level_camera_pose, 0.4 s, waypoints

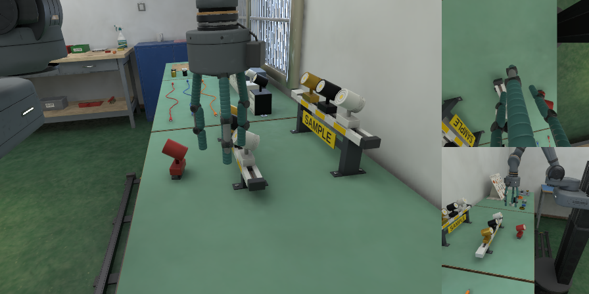R -7 223 467, -1 100 0, -79 -1 -61, 70. Camera 382, -2 44 90, 100 5 0
R498556367499600500421499439070

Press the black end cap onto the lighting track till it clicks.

done
